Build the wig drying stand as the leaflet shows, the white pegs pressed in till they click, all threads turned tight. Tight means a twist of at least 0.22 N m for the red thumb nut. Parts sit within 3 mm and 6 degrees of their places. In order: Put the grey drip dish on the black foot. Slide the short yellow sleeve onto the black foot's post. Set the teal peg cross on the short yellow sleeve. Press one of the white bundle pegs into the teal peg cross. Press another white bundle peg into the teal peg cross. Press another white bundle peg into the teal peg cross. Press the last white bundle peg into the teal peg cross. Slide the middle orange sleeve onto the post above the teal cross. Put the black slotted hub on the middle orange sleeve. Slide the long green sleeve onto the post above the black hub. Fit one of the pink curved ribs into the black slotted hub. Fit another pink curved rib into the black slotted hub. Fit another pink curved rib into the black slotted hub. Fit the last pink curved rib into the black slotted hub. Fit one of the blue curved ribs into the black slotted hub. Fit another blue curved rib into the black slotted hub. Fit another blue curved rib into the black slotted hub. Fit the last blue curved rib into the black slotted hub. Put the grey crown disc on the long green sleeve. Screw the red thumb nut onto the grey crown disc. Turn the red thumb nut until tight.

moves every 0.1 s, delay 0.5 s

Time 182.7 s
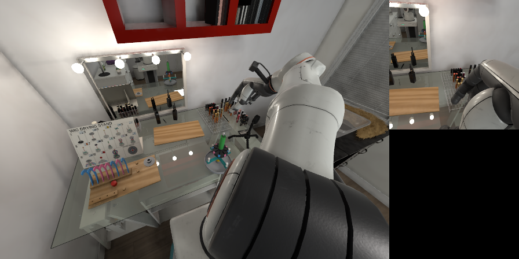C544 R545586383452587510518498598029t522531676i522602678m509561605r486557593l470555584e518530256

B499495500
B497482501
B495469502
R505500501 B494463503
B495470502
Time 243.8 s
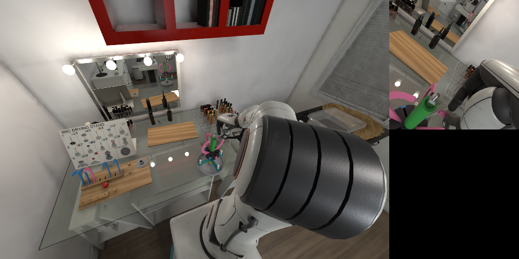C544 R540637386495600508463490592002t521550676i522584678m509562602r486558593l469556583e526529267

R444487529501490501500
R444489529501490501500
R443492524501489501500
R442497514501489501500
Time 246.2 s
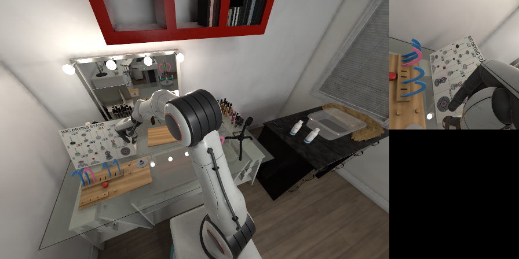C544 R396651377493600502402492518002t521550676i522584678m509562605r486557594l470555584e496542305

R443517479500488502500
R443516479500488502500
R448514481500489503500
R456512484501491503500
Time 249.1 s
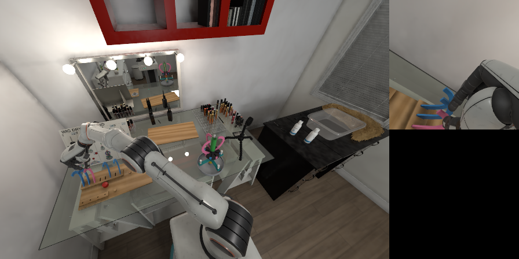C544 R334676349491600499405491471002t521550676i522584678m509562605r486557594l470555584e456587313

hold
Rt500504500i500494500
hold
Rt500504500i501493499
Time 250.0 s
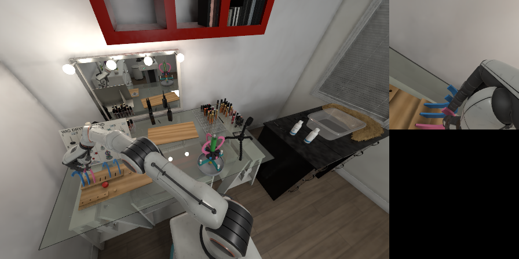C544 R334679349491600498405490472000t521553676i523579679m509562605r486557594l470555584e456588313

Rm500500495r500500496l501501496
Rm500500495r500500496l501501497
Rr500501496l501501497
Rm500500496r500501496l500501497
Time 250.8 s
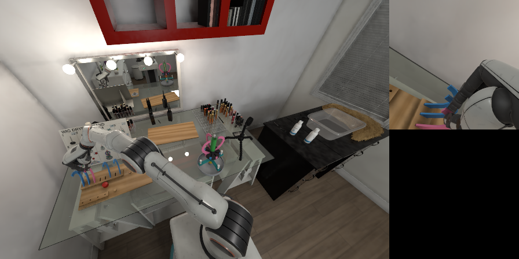C544 R334679349491600498405490472000t521555676i523575678m509561597r486557588l470557579e456588313

R502483500m500501497r499501497l500501498
R501476500
R501472500m500502498r499502499
R501474499
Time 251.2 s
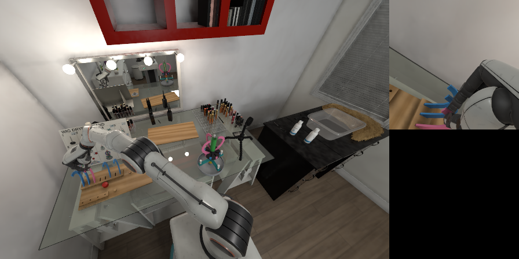C544 R334678349491600498405490472000t521555676i523575678m509561593r486558583l470558575e456588313

R502481499
R502488499
hold
hold
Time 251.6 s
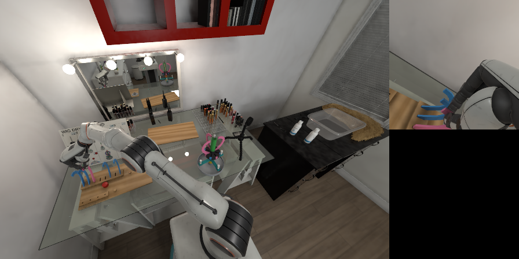C544 R334671349490600498405490472000t521555676i523575678m509563590r486559580l469559573e457585312

hold
hold
R507494498500502500500
R513488496500505500500
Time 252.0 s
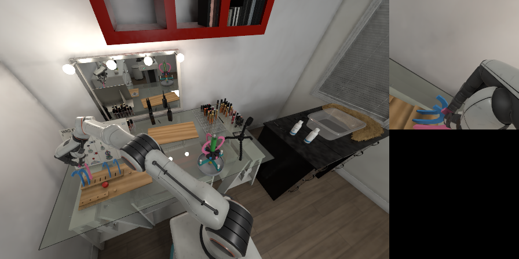C544 R334664349491600498405490472000t521555676i523575678m509564589r485560580l469559573e458583312

R522480492501509501500
R528476490501511500500
R533471489500512500500
R537469488500514500500
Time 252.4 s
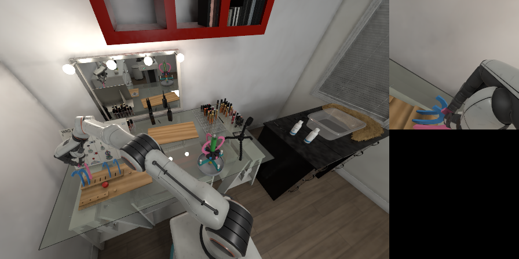C544 R334664349491600498405491472000t521555676i523575678m509564589r485560580l469559573e459581312

R540467487501516499500
R542465485501516499500
R545462485500517499500
R546465488500518498500
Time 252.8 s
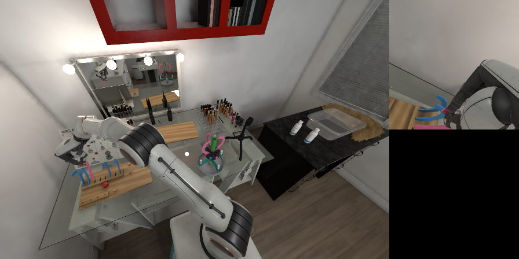C544 R344655346490599500402490486000t521555676i523575678m509564589r485560580l469559573e470560304

R544473491500518498500
R543480494500518498500
R543486498501517498500
R543491502501518498500
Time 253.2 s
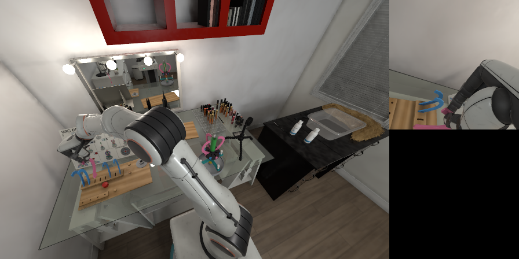C544 R362641341489599503401489510000t521555676i523575678m509564589r485560580l469559573e490540291

R545494504500519498500
R547496506501520498500
R549498508501521497500
R553499509501523497500
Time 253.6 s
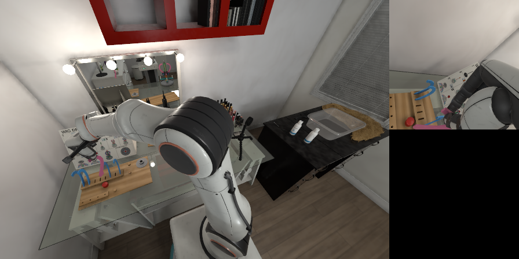C544 R381630338490599506408489537000t521555676i523575678m509564589r485560580l469559573e508532280

R560499510501526498500
R565499510501528498500
R566499511501528497500
R567499512501529497500
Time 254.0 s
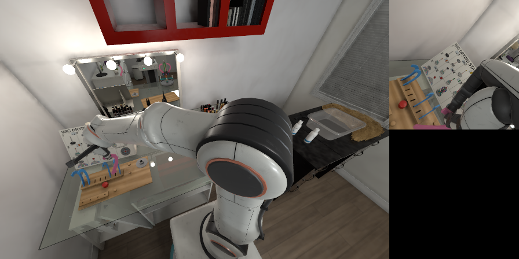C544 R400628340492599508422489562000t521555676i523575678m509564589r485560580l469559573e522529273

R567499512500529497500
R567499511500529497500
R566499511500529497500
R566499512500530496500
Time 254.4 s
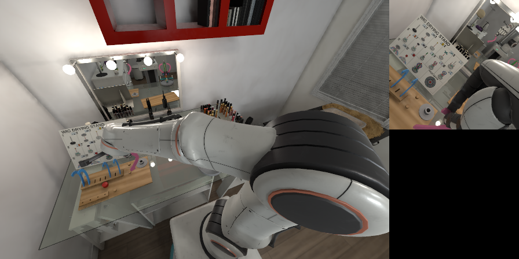C544 R427628343497599510452490587000t521555676i523575678m509564589r485560580l469559573e537529265

R565499513500530495500
R565499513499530494500
R566499513499531494500
R567499513500531495500
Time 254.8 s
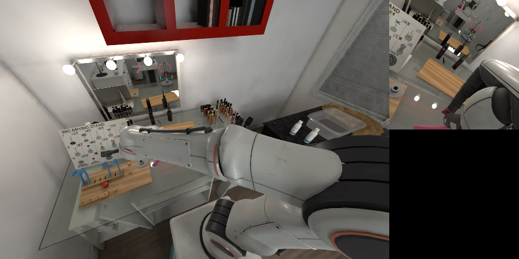C544 R456628348502599510492490599000t521555676i523575678m509564589r485560580l469559573e547532258

R566499512500529497500
R567499511501528498500
R568498510502527498500
R565499510502526498500
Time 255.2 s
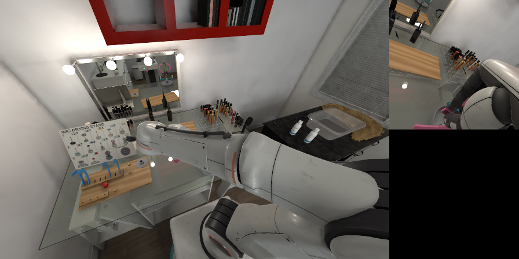C544 R485628353510599506535491593000t521555676i523575678m509564589r485560580l469559573e547533253

R557500512501524498500
R543504515500519497500
R526508517500513497500
R511510517501508497500
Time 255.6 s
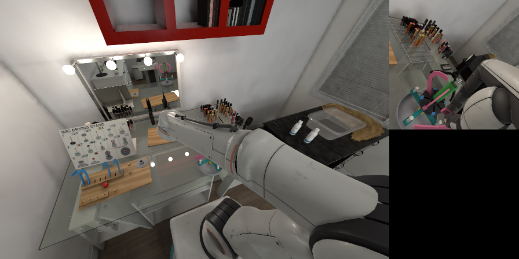C544 R514628357511599500571492570000t521555676i523575678m509564589r485560580l469559573e541532248

R500511516501504497500
R495509513
R496506509
R498503505
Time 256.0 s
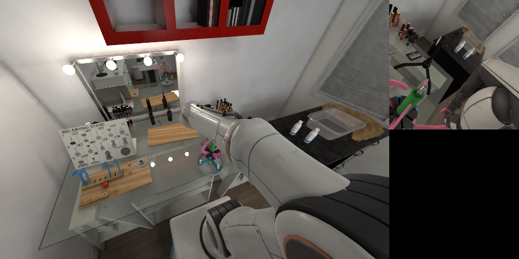C544 R536630362511599497589492545000t521555676i523575678m509564589r485560580l469559573e532530255

hold
hold
hold
hold
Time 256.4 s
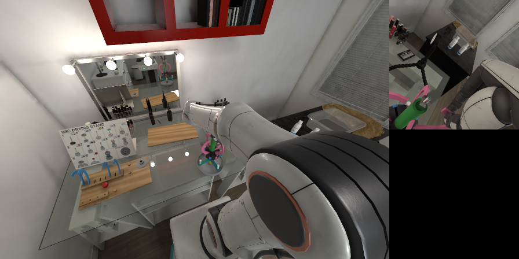C544 R536634368513599496591489540000t521555676i523575678m509564589r485560580l469559573e529529264

hold
R500500500
hold
hold
hold
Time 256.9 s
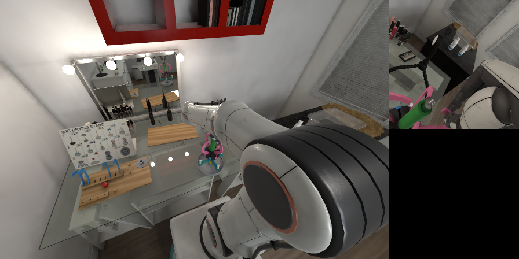C544 R536635369513599497591489540000t521555676i523575678m509564589r485560580l469559573e529529265

R498504500500502501500
R497508500500504501500
R498507501
R499503500
R500501499
R501502499
R502503500
R502504500
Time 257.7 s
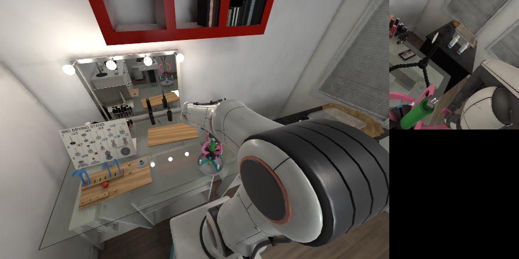C544 R535637369513599496592490537000t521555676i523575678m509564589r485560580l469559573e528529267

R501505500
R500505500
Rt505529489r500501499
R500501499
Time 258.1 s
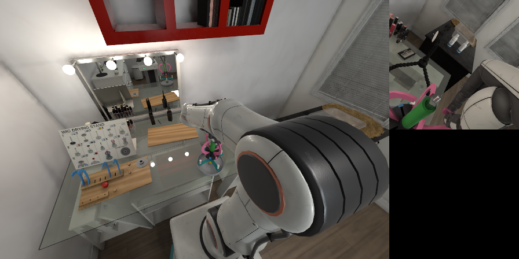C544 R535638369513599496592490537000t521555676i523575678m509564589r485560580l469559573e528529268

hold
hold
R501502500
R501505500
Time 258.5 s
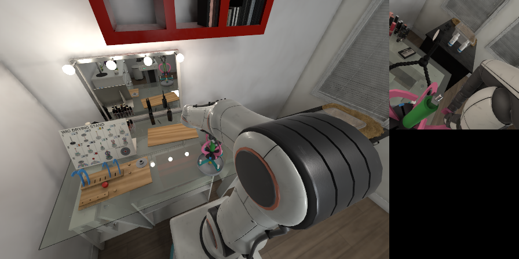C544 R535641369513599496592490537000t521555676i523575678m509564589r485560580l469559573e528529269

R500507500
R500506500
hold
R501502499
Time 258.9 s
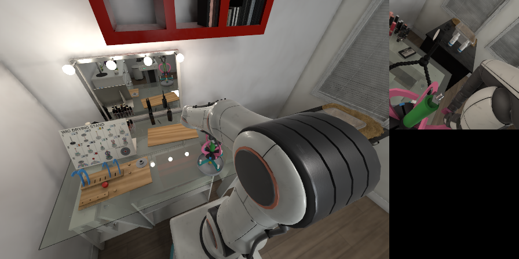C544 R535641369513599496592490537000t522556676i523575678m509564589r486561580l469559573e527529269

R501502499500499500500
hold
hold
Rt504522492i504478491
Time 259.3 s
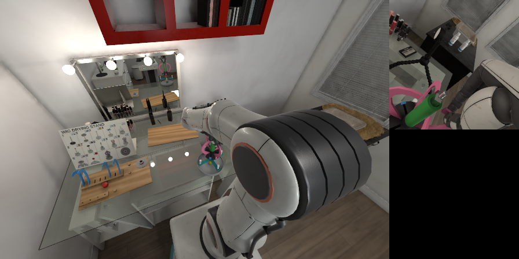C544 R535643369513599496592490537000t522556676i523575678m509564589r486561580l469559573e527529270

Rt501507498i501492498
Rt500499500i500501500
hold
Rt500498500i500501499
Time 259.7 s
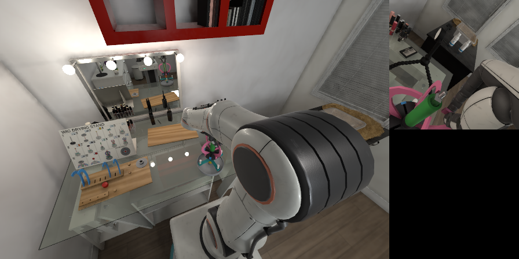C544 R535643369513599497592490537000t522556676i523575678m509564589r486561580l469559573e527529270

R500501500t501498500i500502500
R500500500t500496500i499504500
Ri499504500
Rt500498500i499504500m500500503r500499502l500499502
Rm500499507l501497504
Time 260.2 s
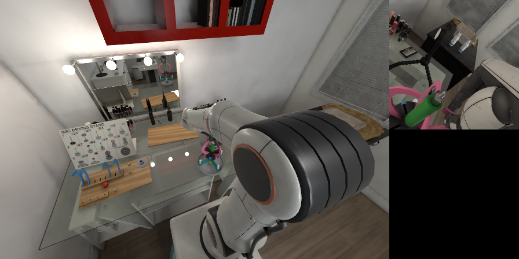C544 R535644369513599497592490537000t521553676i523577678m509564589r486561580l469559573e527529270

Ri500502500m500496508r500497509l502496506
R501497499i500501500m500500507r500498506l501498507
R502493497m500501506
R502487495m500501506r500500503l500500502
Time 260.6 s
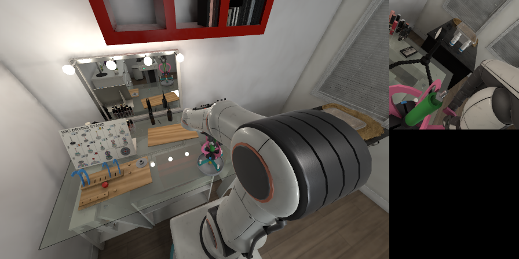C544 R535644369513599496592490537001t521550676i523580678m509564589r486561580l469559573e527529270

R501481494500499500500m500500503r500500503l501500503
R493475495500495500500m500500503r500500503
R482474496500490501500m500500503r500500503
R466476498501482501500r500500503l500500502
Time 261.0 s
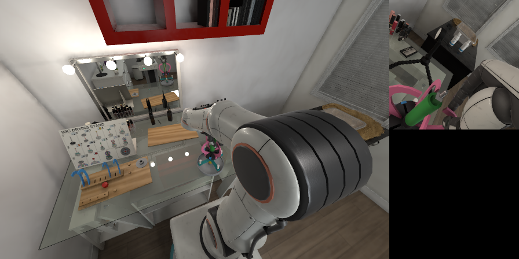C544 R535643369513599497592490537001t521550676i523583678m509562598r486558587l470556580e528529269

R452478500501475501500
R443480501501470501500r500499502
R438482501501468502500
R437483501500467503500
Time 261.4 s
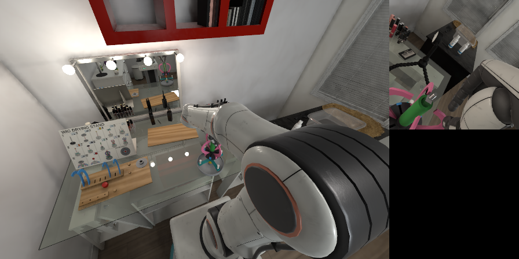C544 R533634367513599498590490542002t521550676i523583678m509562603r486558591l470556583e531529260

R436483501500466503500
R437482502500466504500
R437483502500466504500
R436483502500466504500
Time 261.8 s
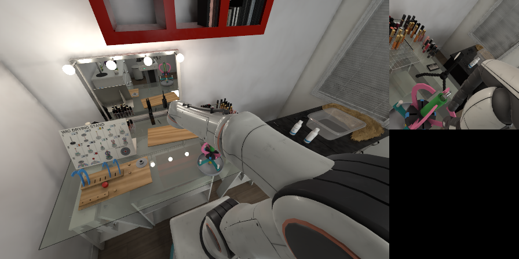C544 R511625367512599504567489573002t521550676i523583678m509562605r486557594l469556585e539531253

R438485502500467504500
R439491502499467504500
R441500502499468504500
R444513503499470504500
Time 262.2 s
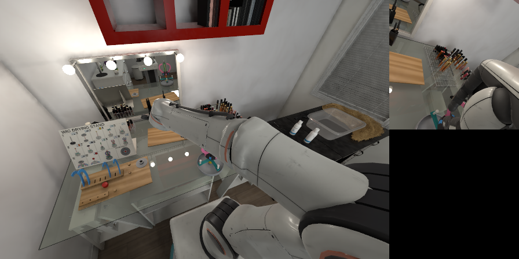C544 R483617368507599508523490597002t521550676i523583678m509562605r486557594l469556585e542532253

R448523504499472504500
R454527504499476504500
R461528503500479504500
R464527502500481504500
